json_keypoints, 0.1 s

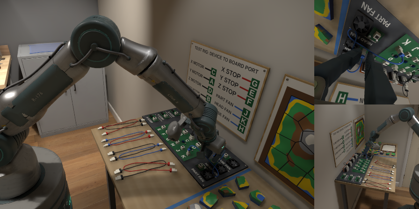R 715 102 60, 33 30 -89, -64 77 2, 15. Base. Camera 431 -500 628, 9 87 -49, 100 -8 5
{"arm": {"points": [675.0, 65.6, 167.1, 725.9, 88.4, 59.3, 703.5, 115.3, 60.2]}, "base": [0.0, 0.0, 0.000]}

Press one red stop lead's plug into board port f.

{"arm": {"points": [667.7, 72.5, 203.4, 718.8, 84.7, 94.1, 693.1, 108.2, 90.3]}, "base": [-0.1, 0.0, 0.000]}
